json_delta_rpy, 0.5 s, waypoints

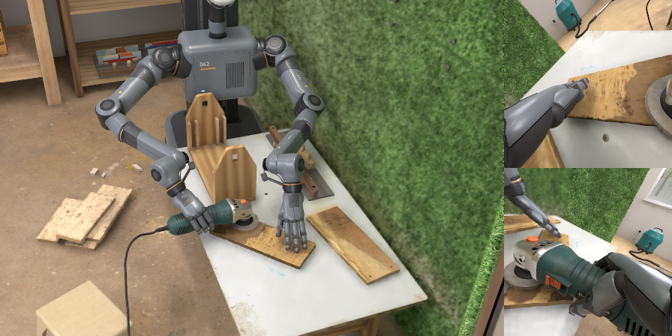R 690 -181 354, 2 33 -94, 95 29 12, 37, tips 25 13 126, 26 74 124, 6 60 124, -14 57 119. L 739 86 319, -13 1 -99, -98 12 13, 28, tips 58 -103 74, 33 -143 96, 6 -152 102, -22 -145 97. Base. Camera 2218 -427 1711, -78 20 -59, 24 97 1

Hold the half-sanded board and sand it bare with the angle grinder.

{"right": {"position": {"x": 9.4, "y": 8.6, "z": 1.4}, "rotation": {"roll": -0.4, "pitch": 0.3, "yaw": -0.4}, "grip": 0.24, "thumb": {"thumb_x": 1.1, "thumb_y": 24.0, "thumb_z": -2.0}, "index": {"index_x": -2.0, "index_y": -21.3, "index_z": -5.5}, "middle": {"middle_x": 0.0, "middle_y": -9.8, "middle_z": -4.7}, "ring": {"ring_x": -0.1, "ring_y": -1.7, "ring_z": -0.7}}, "left": {"position": {"x": -9.1, "y": 2.7, "z": -16.1}, "rotation": {"roll": 0.4, "pitch": 5.1, "yaw": 0.3}, "grip": 0.14, "thumb": {"thumb_x": 0.1, "thumb_y": -0.8, "thumb_z": 0.4}, "index": {"index_x": -0.1, "index_y": 0.4, "index_z": 0.0}, "middle": {"middle_x": 0.0, "middle_y": 27.8, "middle_z": 21.7}, "ring": {"ring_x": 0.1, "ring_y": 0.0, "ring_z": 0.1}}}
